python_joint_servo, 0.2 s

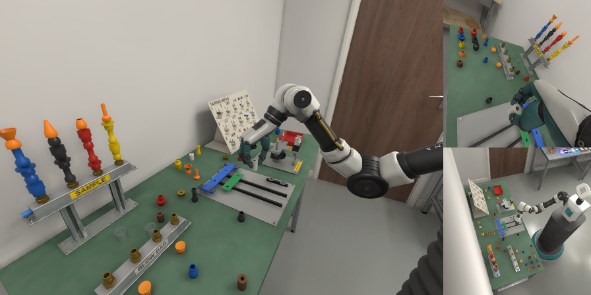R joints 37 19 104 38 -105 -15, 544 -267 185, -1 0 -100, 86 51 0, 15, tips 14 30 125, 24 59 126, 6 61 125, -10 43 56, -22 42 52. Torso joints 378. Base. Camera 475 282 510, 27 -85 -44, -95 -30 -1
arm.servo_j([0.653, 0.323, 1.819, 0.660, -1.828, -0.270])
arm.gripper.move(0.015)
arm.move_thumb(0.014, 0.030, 0.125)
arm.move_index(0.024, 0.059, 0.126)
arm.move_middle(0.006, 0.061, 0.125)
arm.move_ring(-0.010, 0.043, 0.056)
arm.move_little(-0.022, 0.042, 0.052)
torso.move(0.378)
base.move(0.000, 0.000, 0.000)

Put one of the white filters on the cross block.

arm.servo_j([0.597, 0.512, 1.832, 0.786, -1.741, -0.177])
arm.gripper.move(0.000)
arm.move_thumb(0.015, 0.035, 0.124)
arm.move_index(0.023, 0.057, 0.125)
arm.move_middle(0.006, 0.058, 0.124)
arm.move_ring(-0.010, 0.042, 0.058)
arm.move_little(-0.021, 0.041, 0.054)
